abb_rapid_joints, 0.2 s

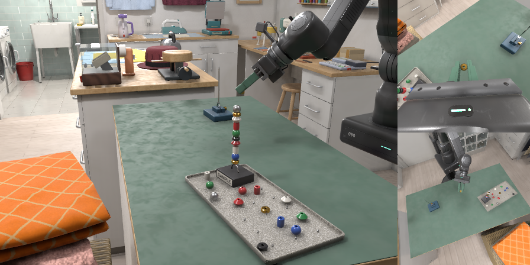R joints 0 30 113 -86 33 -56, 568 -120 175, 48 -54 -70, -74 -67 0, 16. Torso joints 434. Base. Camera 1128 736 407, -42 -84 -34, -89 45 0
MoveAbsJ [-0.5,30.2,113.1,-86.3,32.7,-56.2], vmax, fine, tool0;
g_MoveTo 16.2;
Set_torso [433.7];
Set_base [0.0,0.0,0.0];

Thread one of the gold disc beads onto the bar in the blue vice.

MoveAbsJ [4.7,28.8,113.4,-84.1,34.1,-57.2], vmax, fine, tool0;
g_MoveTo 0.2;
Set_base [-0.1,-0.1,0.0];
